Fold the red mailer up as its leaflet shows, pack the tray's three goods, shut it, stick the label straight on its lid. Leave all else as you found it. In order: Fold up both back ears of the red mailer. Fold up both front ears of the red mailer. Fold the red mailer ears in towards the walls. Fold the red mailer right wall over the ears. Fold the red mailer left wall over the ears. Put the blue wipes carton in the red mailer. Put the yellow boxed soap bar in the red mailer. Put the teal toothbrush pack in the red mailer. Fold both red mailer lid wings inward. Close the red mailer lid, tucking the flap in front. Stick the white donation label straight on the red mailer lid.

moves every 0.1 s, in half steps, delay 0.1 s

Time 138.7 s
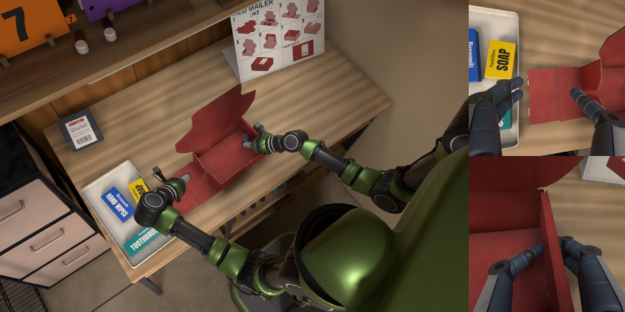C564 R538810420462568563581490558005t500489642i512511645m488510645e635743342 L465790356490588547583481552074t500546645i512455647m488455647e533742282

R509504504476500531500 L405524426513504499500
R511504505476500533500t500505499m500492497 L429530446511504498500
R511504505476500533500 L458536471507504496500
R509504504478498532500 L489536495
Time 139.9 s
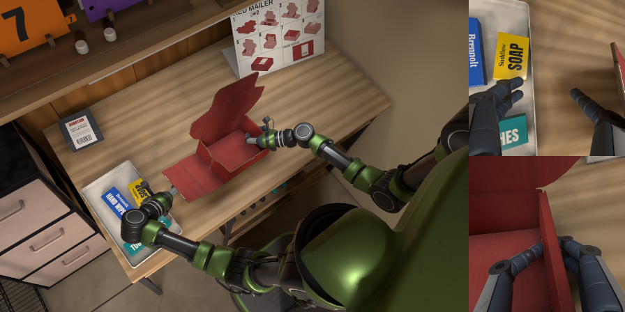C564 R539810421452569555580510559005t500488643i512510645m488510645e636743342 L463799355495585552584475549074t500546645i512455647m488455647e529741283

R494506492524500469500t500506498i500492498m500491497 L552486539491500494500
R496506493521500474500 L560476543491500494500
R497506495518500478500 L563466546489500493500
R499506496 L569458547489500493500
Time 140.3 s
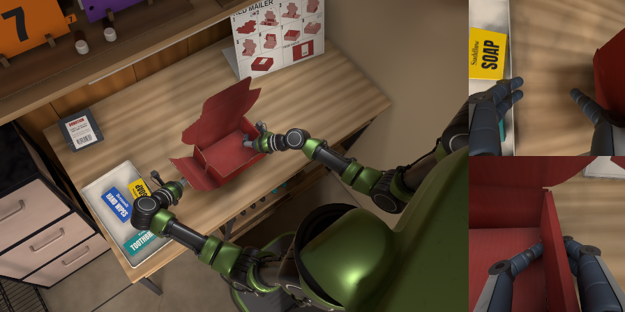C564 R538810420462568563580490559005t500488643i512511646m488508645e635743342 L472796362498588547583475550073t500546645i512455647m488455647e533742284

Rt500507497m500494497 L570452552487500493500
L575454555485498494500
L581462558483498496500t500501500
L586480562486498499500
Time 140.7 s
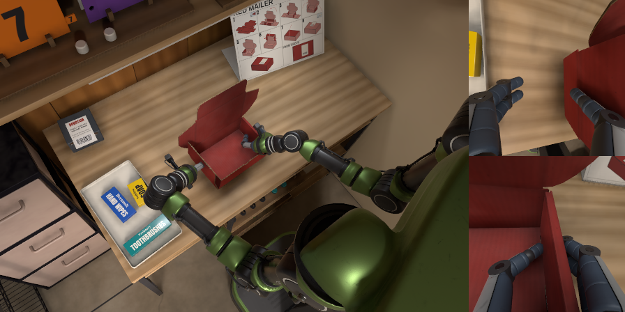C564 R538810420464567565580486559005t500488643i512511646m488508645e635743342 L485789371501592539582477553073t500545645i512455647m488455647e536742285

L582498559490498500500
L562506542
Rt500505498i500489495m500492497 Lt500518502
Rt500505498m500492497 Lt500529503
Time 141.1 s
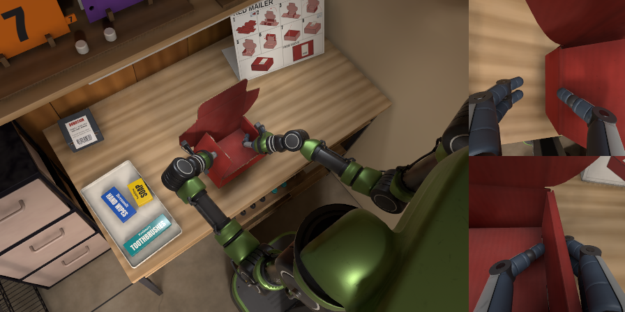C564 R539810421464567564579486559005t500490642i512513647m488511646e635743342 L494788378500594534581480555050t500522642i512455647m488455647e538742285

Ri500489495 Lt500537503
Ri500489496 Lt500542502
L513506507t500546501
Rm500490497 L503504503t500527496
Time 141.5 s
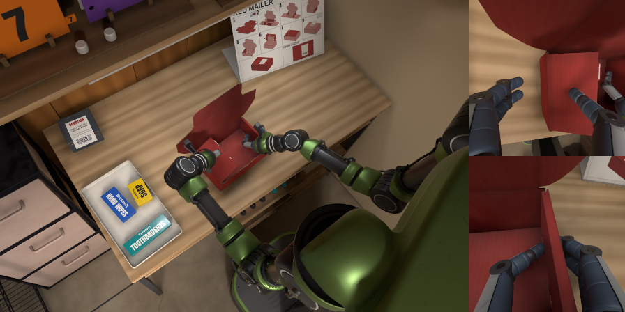C564 R538810420464568564580486559004t500490642i512512646m488511646e635743342 L496789379501594535581479555089t500561645i512455647m488455647e538742286

R499504496i500491497 Lt500513497
Rm500491497 Lt500502499
Lt500495501
Lt500490502
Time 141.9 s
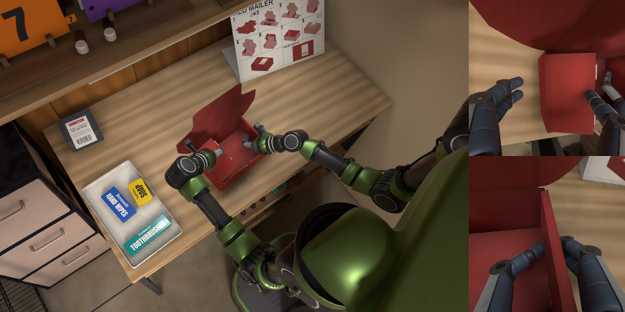C564 R538810420464567565580486559004t500490642i512512646m488511646e635743342 L496789379501594535581479555095t500568643i512455647m488455647e538742286

Lt500486502
Lt500485502
Lt500485501
Lt500487501
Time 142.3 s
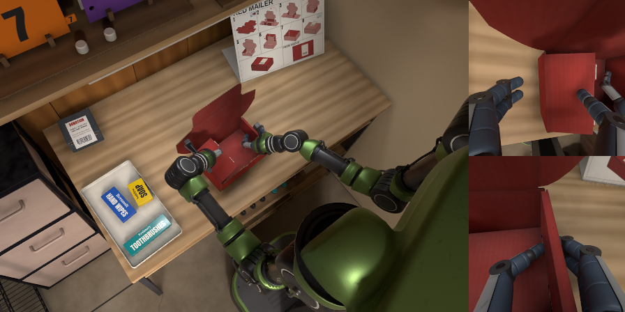C564 R538810420464567565580486559004t500490642i512512646m488511646e635743342 L496789379501594535581479555080t500553645i512455647m488455647e538742286

Lt500490500
Lt500493500
L500500498498500501500t500495500
Lt500497500
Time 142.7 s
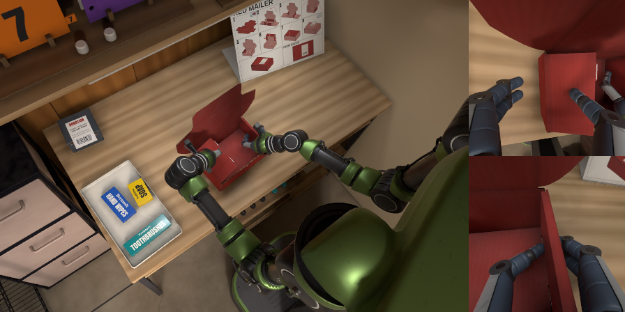C564 R538810420464567565580486559004t500490642i512512646m488511646e635743342 L496789379501594535581479555071t500543645i512455647m488455647e538742286

Lt500495500i500501500m500501500
L513514499500496500500t500494501i500505500m500504500
L527534498502490499500
L536554503503488497500t500495501i500505500m500504500
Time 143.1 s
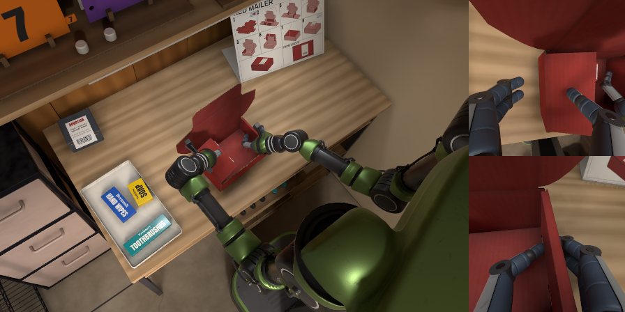C564 R538810420464567565580486559004t500490642i512512646m488511646e635743342 L497790379500594534580479557063t500538646i512459647m488457647e539742285

L535568508t500495500i500505500m500505500
L526566512500496502500t500495500i500505500m500505500
L518558511497498505500t500495500i500505500m500505500
L506546508499496512500t500500499i500505500m500505500
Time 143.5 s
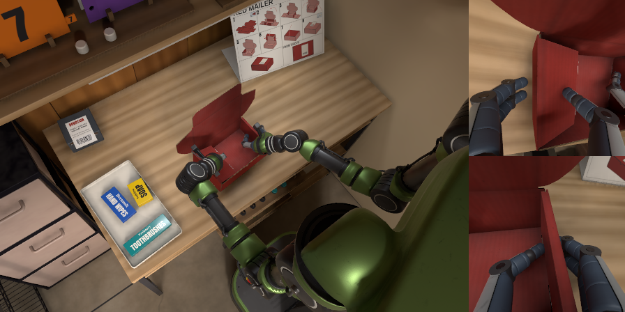C564 R538810420464567565580486559004t500490642i512512646m488511646e635743342 L502801381499594535578479560052t500532646i512464647m488462647e541743283

L497540503504496519500t500501500i500505500m500505500
L491530502512496526500i500505500m500505500
Ri500492498m500491496 L487520501515496530500i500505500m500506500
L485510503519494531500i500505500m500506500
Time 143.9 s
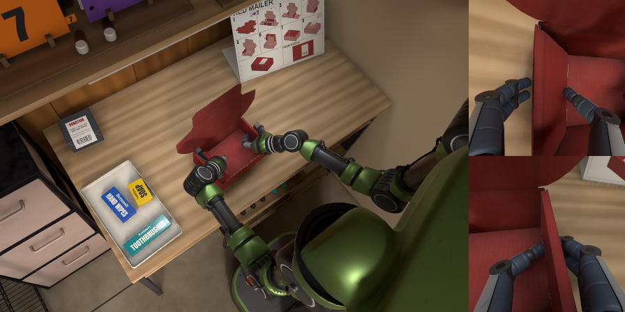C564 R538810420464567565580486559004t500489642i512512646m488511646e635743342 L501807382486591539578486561049t500535646i512469647m488468647e544743280

L485506503519494531500i500505500m500506500
L485504505519494531500t500499500i500506500m500506500
L485506503518494529500t500499500i500506500m500506500
L485504503514492526500i500506500m500506500
